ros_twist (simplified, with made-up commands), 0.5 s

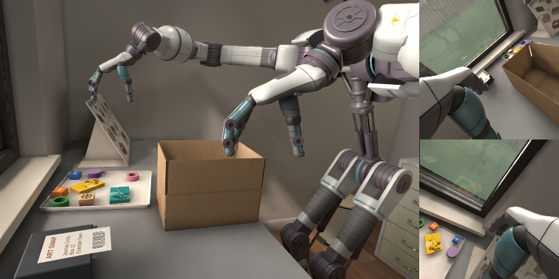R 858 -289 1073, 0 -1 -100, 98 -18 0, 108, tips 22 -4 153, 30 122 155, 6 126 154. L 555 292 1044, 1 -1 -100, -97 26 -1, 119, tips 21 14 152, 30 -130 154, 6 -130 155. Base. Camera 827 718 1177, -33 -91 -25, -94 32 7

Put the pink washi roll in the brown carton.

right_twist: {linear: {x: -0.067, y: 0.112, z: -0.179}, angular: {x: -0.01, y: -0.01, z: -0.06}}
right_gripper: {position: 0.077}
right_thumb: {thumb_x: 0.000, thumb_y: 0.020, thumb_z: 0.000}
right_index: {index_x: 0.000, index_y: -0.024, index_z: 0.000}
right_middle: {middle_x: 0.000, middle_y: -0.027, middle_z: 0.000}
left_twist: {linear: {x: 0.000, y: 0.000, z: 0.000}, angular: {x: 0.00, y: 0.00, z: 0.00}}
left_gripper: {position: 0.119}
left_thumb: {thumb_x: 0.000, thumb_y: 0.000, thumb_z: 0.000}
left_index: {index_x: 0.000, index_y: 0.000, index_z: 0.000}
left_middle: {middle_x: 0.000, middle_y: 0.000, middle_z: 0.000}
cmd_vel: {linear: {x: 0.000, y: 0.000}, angular: {z: 0.000}}
